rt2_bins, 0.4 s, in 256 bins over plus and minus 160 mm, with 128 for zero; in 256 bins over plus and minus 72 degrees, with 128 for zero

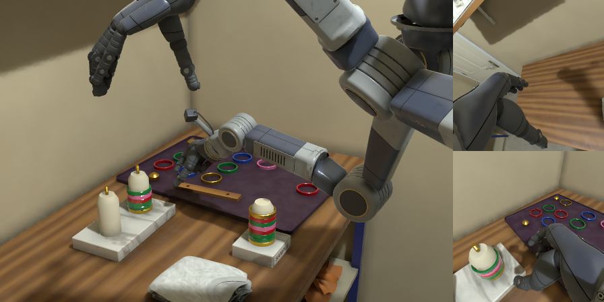R 524 -577 113, 62 3 -78, 4 -100 0, 44, tips 15 6 125, 15 87 126, 6 43 74, -10 40 66, -21 39 59. L 512 -38 508, 0 0 -100, -100 0 0, 96, tips 15 12 123, 21 -106 124, 4 -106 125, -13 -107 122, -28 -104 102. Base. Camera 418 681 721, -1 -92 -40, -100 1 -1

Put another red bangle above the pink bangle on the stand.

0 57 97 121 128 128 118 137 128 128 128 128 128 128 128 128 128 128 128 128 128 128 128 128 128 128 128 128 128 0 128 128 128 128 128 128 128 128 128 128 128 128 128 128 128 128 128 128
